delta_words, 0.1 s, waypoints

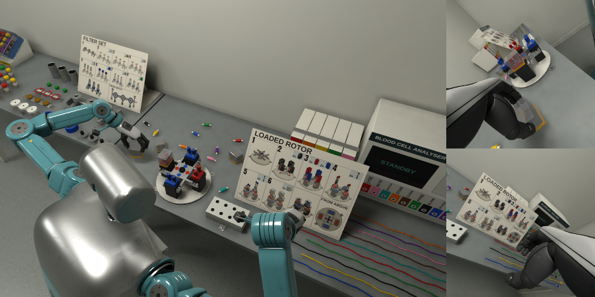R 160 780 401, 0 100 0, 71 0 71, 51, tips 15 14 124, 21 79 125, 4 80 125. L -374 1011 929, 0 100 1, -99 0 16, 46, tips 15 -16 124, 21 -77 125, 4 -77 125. Base. Camera 1092, 0 74 68, 100 0 0

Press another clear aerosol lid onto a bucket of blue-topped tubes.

R right 0 open 1t500500500i500500500m500500500 L right 56 up 72 near 101 cw 8 close 14t503467491i500522495m500513497 B500500500
